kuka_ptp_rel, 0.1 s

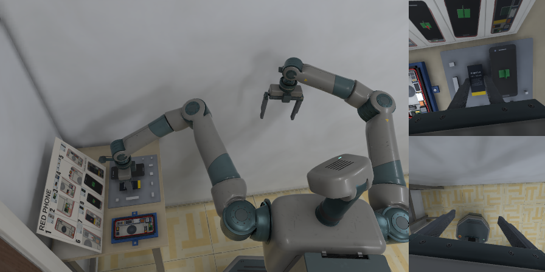R joints 107 10 -87 80 -75 98 -108, 618 23 289, 0 0 -100, 0 -100 0, 128. L joints 100 16 110 99 84 66 -11, 390 687 29, 0 0 -100, 98 19 0, 42. Torso joints 642. Base. Camera -321 378 1225, 65 -2 -76, 2 -100 4

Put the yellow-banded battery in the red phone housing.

L: PTP_REL {A1 0.20, A2 -0.03, A3 -0.22, A4 0.10, A5 -0.19, A6 0.13, A7 -0.02}
L: GRIP(37.2)
